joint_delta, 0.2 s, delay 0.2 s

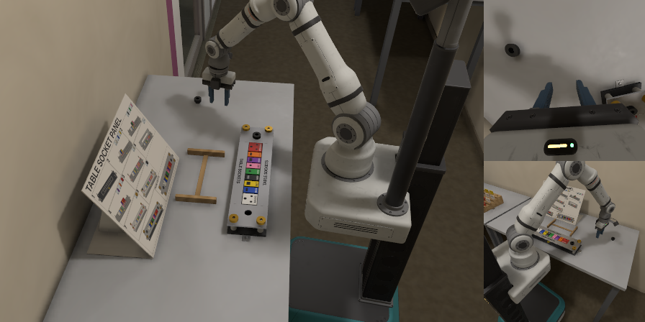R joints 28 36 102 1 43 67, 538 -252 84, 0 1 -100, -100 10 0, 46. Torso joints 480. Base. Camera 179 1176 1145, 14 -72 -68, -98 -20 1

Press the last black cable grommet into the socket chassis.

R515648249495599494500 B500500500
